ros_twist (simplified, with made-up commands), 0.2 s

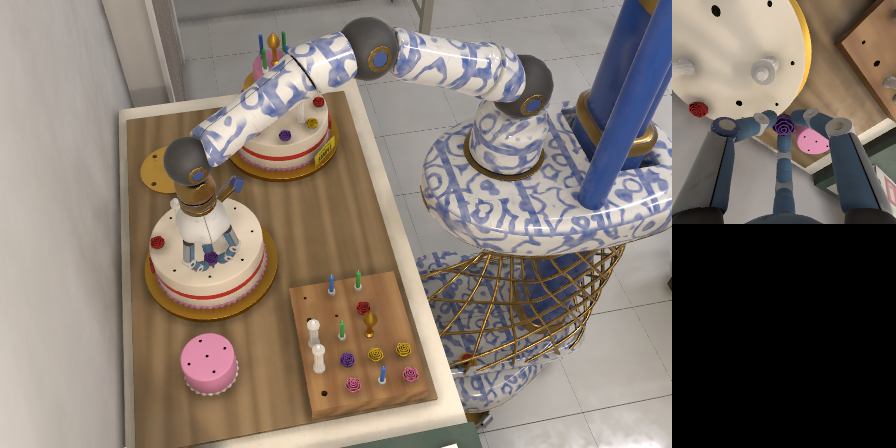R 656 134 172, 0 0 -100, -23 97 0, 20, tips 0 -18 146, 15 8 146, -17 10 146. Base. Camera 580 899 1217, -12 -60 -79, -98 19 0

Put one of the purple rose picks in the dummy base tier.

twist: {linear: {x: 0.049, y: -0.021, z: -0.054}, angular: {x: -0.01, y: -0.01, z: 0.51}}
gripper: {position: 0.006}
thumb: {thumb_x: 0.000, thumb_y: 0.000, thumb_z: 0.000}
index: {index_x: 0.000, index_y: 0.000, index_z: 0.000}
middle: {middle_x: -0.004, middle_y: -0.007, middle_z: -0.006}
cmd_vel: {linear: {x: 0.000, y: 0.000}, angular: {z: 0.00}}
